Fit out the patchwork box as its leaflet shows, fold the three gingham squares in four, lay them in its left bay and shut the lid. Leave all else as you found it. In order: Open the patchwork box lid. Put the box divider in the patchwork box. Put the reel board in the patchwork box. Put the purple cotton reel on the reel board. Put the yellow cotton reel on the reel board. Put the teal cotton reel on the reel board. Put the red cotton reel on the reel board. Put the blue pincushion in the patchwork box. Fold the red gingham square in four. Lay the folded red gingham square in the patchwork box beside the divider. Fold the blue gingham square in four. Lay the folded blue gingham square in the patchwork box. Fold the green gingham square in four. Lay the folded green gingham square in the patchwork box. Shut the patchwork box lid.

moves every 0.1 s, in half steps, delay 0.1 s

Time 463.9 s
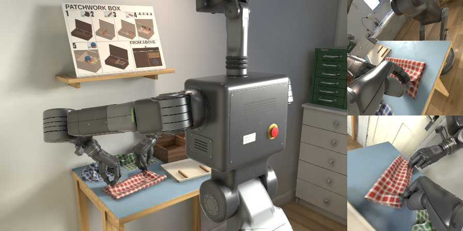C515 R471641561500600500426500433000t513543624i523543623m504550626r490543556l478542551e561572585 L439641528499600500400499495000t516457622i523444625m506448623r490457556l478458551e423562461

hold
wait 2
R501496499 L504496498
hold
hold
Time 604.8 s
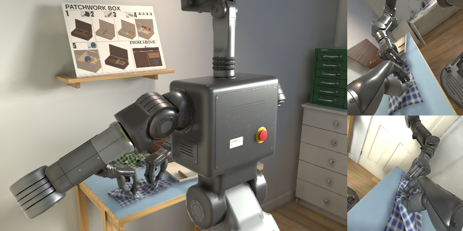C515 R483641527483597486425477437000t516545621i523558624m506555623r490543556l478542551e579587578 L462641507516598515429522434000t516457623i524443625m506445624r490457556l478458551e424586411

R503508500504498496500 L503508500496500504500
R501510501504498496500e487492502 L504510498496498504500
R500510500504498496500 L506510500495498506500
R500510500505498494500 L506508500495500506500t501488495
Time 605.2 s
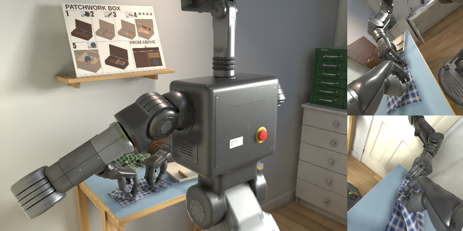C515 R484643526486598488426481436000t516545621i523558624m506555623r490543556l478542551e577586578 L462643507514598513428518433000t516457623i524443625m506445624r490457556l478458551e424587412

R503512500505498494500 L504508498496500504500
R501508499504498496500 L504508498496498504500
R501504499
L503500500
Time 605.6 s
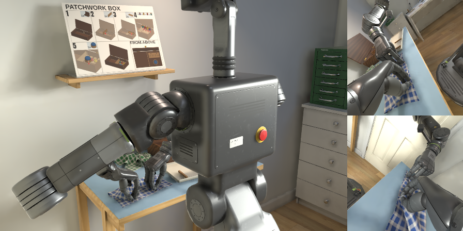C515 R483646526490599491426487434000t516545621i523558624m506555623r490543556l478542551e574585578 L462645506510599509429513431000t516457623i524443625m506445624r490457556l478458551e425588413

L503500500
hold
hold
R503500503503500497500 L499498499497500503500t500489496
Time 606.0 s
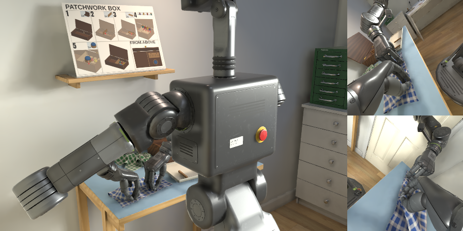C515 R484646526491599492426487434000t516545621i523558624m506555623r490543556l478542551e574585578 L463646506509599508429512431000t516457623i524443625m506445624r490457556l478458551e425588413

R506500505504500496500t500503499i500496499m500498499r500499502l500499501 L497498497495500506500t500494498i499505498m500503499r500501502l500501501
R507498504505500494500t499495502i500500501m500502501r500498506l501498505 L496498496496500507500t499503500i499500499m500498500r500502507l501502505
R507498504505500494500t499489503i500503501m500505502r500497507l501498507 L497498497496500504500t499509501i500497500m500495501r500502506l501502508
Rt499488503i500503501m500506502r500499507l501498506 L497498497497500503500t499511502i500496500m500495501
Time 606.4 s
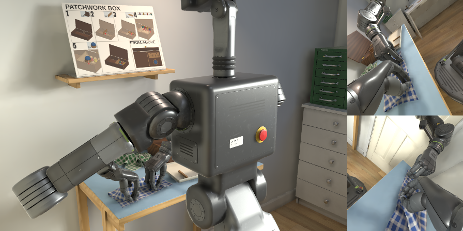C515 R484646527493600494426490434000t516544621i523558624m506555623r490542557l478541551e573585578 L462646506507600506428509431000t516457623i524443625m506445624r490458557l478459551e424588413

R503500503i500503500l500499504 Lm500496501r500500502
Rt499491501i500503500m500503500r500500502l500500502 L501498499499500501500t500505501i500497501m500497501r500500502l500500502
R506500503501500499500r500500502 L501500499t500503500i500498500m500497500r500500502
R507502504t499489501i500504500m500503500 L499500499499500501500t500504500i500497500m500497500r500500502
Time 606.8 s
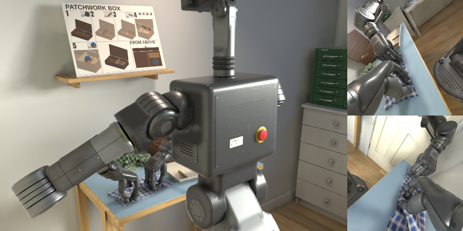C515 R485646528495600496426493433011t515535624i523561625m506562625r490540565l478539559e573584578 L461646505505600504428507431014t515467624i524439625m506439625r490459563l479461559e424588414

R507502504501500499500 L499498499499500501500t500502500i500499500r500500502
R506502505t500489501i500504500m500504500 L499498499t500506500i500496500m500497500
R506502505501500499500t500490501 L499498499499500501500
R506502505t500489500i500504500m500504500 L497500497t500505500i500496500m500496500
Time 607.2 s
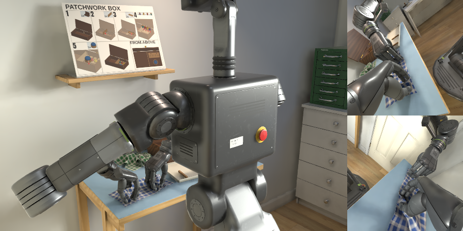C515 R485646528496600497426495433022t515528624i523565625m506565625r490540566l478539559e573584579 L461645504504600504428506431020t515470624i524436625m506436625r490460565l478461560e424587413

R507502504t500490500m500503500 L499498499499500501500t500502500
R507502504t501491500i500504500m500504500 L500498497t500503500i500497500m500496500
R506502505t501492500i500504500m500504500 L500498497i500497500
R506502505501500499500m500504500 L498498496499500501500t500504500i500496500m500497500
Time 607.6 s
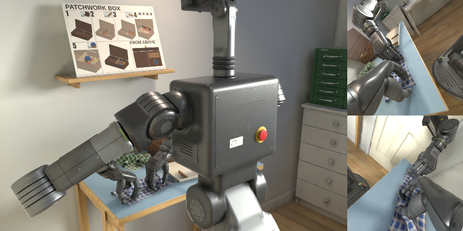C515 R486646529496600497426496433035t515519624i523569625m506569625r490540566l478539559e574583579 L460646504503600503428504431028t515475624i524432625m506431625r490460566l478461560e424587413

R506502505t501493500i500504500m500504500 L499498499
R506500503 L499498499t500503500i500497500m500497500
R506500503t500496501 L499498499
Rt500499501 Lt500502500
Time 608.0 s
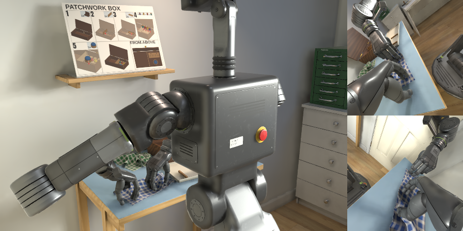C515 R487646530498600498425497433045t515514624i523574625m506574625r490540566l478539559e574583579 L459646503503600502428504431036t515478624i524428625m506428625r490460566l478461560e424586413

Rt500501501
Rt500502501
Rt500502500
R501502501t500503500
Rt500504500
Rt500504500
Rt500505500
Rt500505500
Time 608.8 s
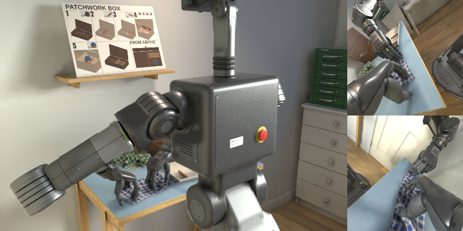C515 R487646530498600498425497433044t515516625i523575625m506574625r490540566l478539559e574583579 L459645503503600502428504431039t515480624i524427625m506427625r490460566l478461560e424586413

L499500501
Rt500504500
hold
Rt500503499
hold
R501500501
R501496501
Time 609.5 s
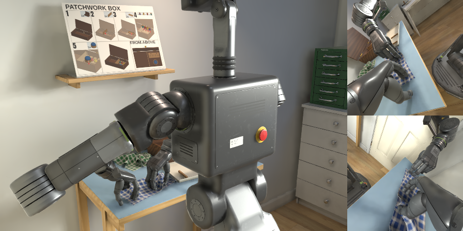C515 R487646530498600498425497433039t515520624i523575625m506574625r490540566l478539559e574583579 L459646503503600502428504431039t515480624i524427625m506427625r490460566l478461560e424586413

R503490500
R503482500t500499500
R503476503t500498500
R501474501
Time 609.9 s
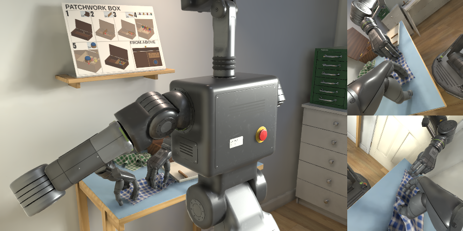C515 R488644530497600498425497433039t515521624i523575625m506574625r490540566l478539559e575582580 L459646503503600502428504431039t515480624i524427625m506427625r490460566l478461560e424586413

R501474501
R499476501
R497476503
R494476503
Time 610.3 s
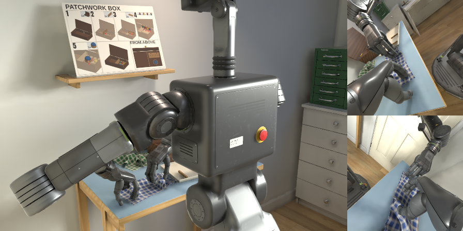C515 R487639530497600498425496433040t515519624i523575625m506574625r490540566l478539559e575580581 L459646503503600502428504431039t515480624i524427625m506427625r490460566l478461560e424586413

R494476503
R494476503
R493478502
R494486503
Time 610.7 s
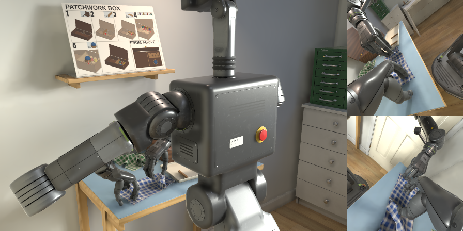C515 R486634531497600498425496433040t515519624i523575625m506574625r490540566l478539559e574577581 L459646503503600502428504431039t515480624i524427625m506427625r490460566l478461560e424586413

R497492503
hold
hold
hold
R503496503 L503494500
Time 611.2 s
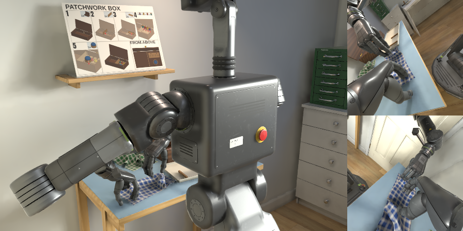C515 R485632531497600498425496433040t515519624i523575625m506574625r490540566l478539559e573577581 L459646503503600502428504431039t515480624i524427625m506427625r490460566l478461560e424586413

R505490510 L503488500
R509482522499502501500 L501478501
R511476532497504503500 L501470501t500503500i500497500m500497500
R514470541497504503500 L504468501503496500500t500506500i500494500m500494500
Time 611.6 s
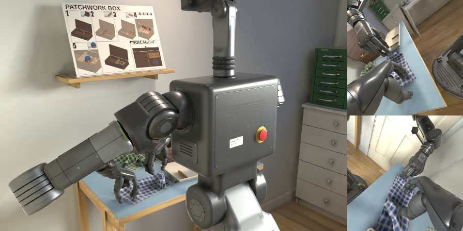C515 R486631533497600498425496434040t515519624i523575625m506574625r490540566l478539559e575576582 L459644503503600502428504431039t515480624i524427625m506427625r490460566l478461560e423585412

R514468546497504503500 L509472503506492497500t500505500
R514468549496504504500e531480507 L516476507508488494500
R513470551496504504500 L527480512511482491500
R513472551496504504500 L540484518511480491500
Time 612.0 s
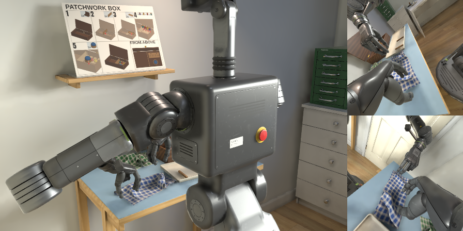C515 R488624544494600495423492437040t515519624i523575625m506574625r490540566l478539559e582572584 L461637504505600507433509426050t515485624i524421625m506421625r490460566l478461560e423583411

R513476551496504504500 L546486524511480491500
R513476553496504504500 L553488528512480490500
R513476553496502504500 L553490528512480490500
R512478555497502506500 L550494528514480491500
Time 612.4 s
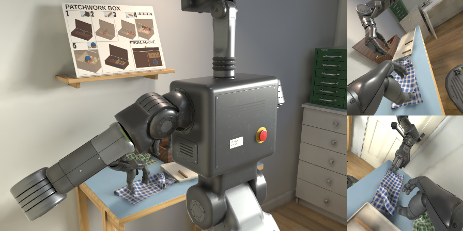C515 R490618555490599492422487439040t515519624i523575625m506574625r490540566l478539559e588570584 L471635510511598517446520418050t515485624i524421625m506421625r490460566l478461560e425587410

R512480555497504506500 L545496528515482492500e549564497
R510480553496504504500 L543500527515484492500e568580492
R509480555496502504500 L543502527515482492500e585586492
R509484552496502504500 L543504527515482495500e593582491
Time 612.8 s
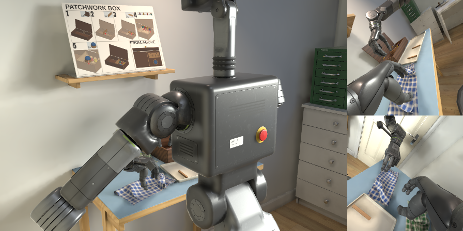C515 R492615565487599490421483441040t515519624i523575625m506574625r490540566l478539559e593569584 L480634515513595527457530415050t515485624i524421625m506421625r490460566l478461560e435601410

R507488545497502506500 L540504527515484495500e600572492
R505492532 L539506526517484494500e609564492
R503496520499502501500 L538508524517482494500e613556491
L533510520513484495500e609542492
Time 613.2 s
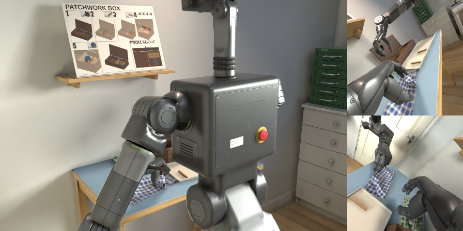C515 R494612574483598488421479442040t515519624i523575625m506574625r490540566l478539559e594569583 L488635522514591540469542415050t515485624i524421625m506421625r490460566l478461560e456616408

R500498500500500500500 L528512520511488497500e597530495
R499498499 L519516518508492497500e568518501
L510520515e541512506
L503516511e524508506
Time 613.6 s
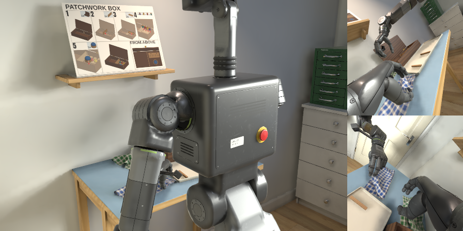C515 R494612575483598488421479443040t515519624i523575625m506574625r490540566l478539559e594569583 L495639527512587548479550416050t515485624i524421625m506421625r490460566l478461560e475623408

L500510506e517506505
hold
L500500500
hold
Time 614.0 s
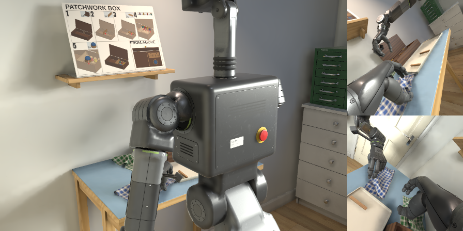C515 R494612575483598488421479443040t515519624i523575625m506574625r490540566l478539559e594569583 L495641528512587548479550416050t515485624i524421625m506421625r490460566l478461560e479625409

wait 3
R499498499
R496498499 L499500499
hold
hold
L497498500
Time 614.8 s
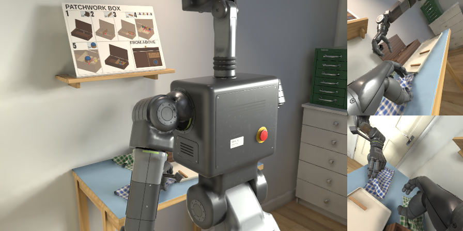C515 R493612575483598488421479443040t515519624i523575625m506574625r490540566l478539559e594569583 L495641528512587548479550416050t515485624i524421625m506421625r490460566l478461560e479625409

hold
hold
L500500503e514502502
L500500506e521506506
L503498508e523508511
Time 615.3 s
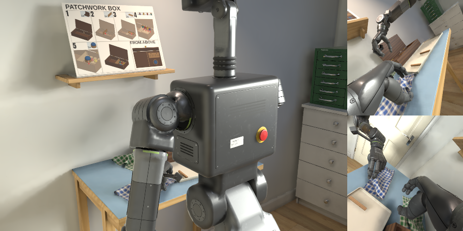C515 R493612575483598488421479443040t515519624i523575625m506574625r490540566l478539559e594569583 L495641528512587548479550416050t515485624i524421625m506421625r490460566l478461560e480625409

L502498510e520508513
L499498513e520508516
L496500513e518508516
L496500513e518506516
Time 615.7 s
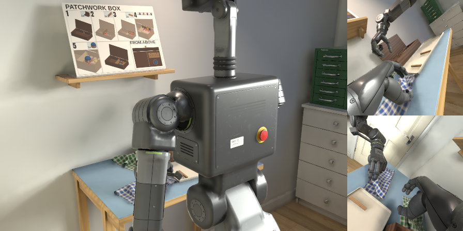C515 R493612575483598488421479443040t515519624i523575625m506574625r490540566l478539559e594569583 L495641531512587548479550416050t515485624i524421625m506421625r490460566l478461560e484626412

L493498513e515506517
L493498513e515506517
L493498513e512506517
L495498511
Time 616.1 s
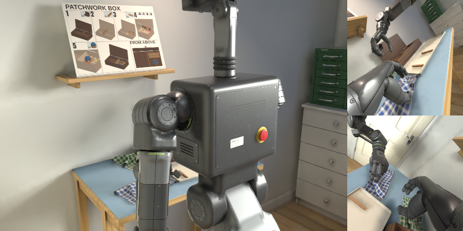C515 R493612575483598488421479443040t515519624i523575625m506574625r490540566l478539559e594569583 L494641534512587548479550416050t515485624i524421625m506421625r490460566l478461560e488628415

L495500511
L495500511
L496498510
L496498507
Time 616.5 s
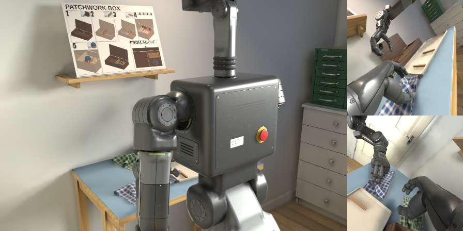C515 R493612575483598488421479443040t515519624i523575625m506574625r490540566l478539559e594569583 L493641536512587548479550416050t515485624i524421625m506421625r490460566l478461560e488629418

hold
hold
hold
L501498501
L502496504
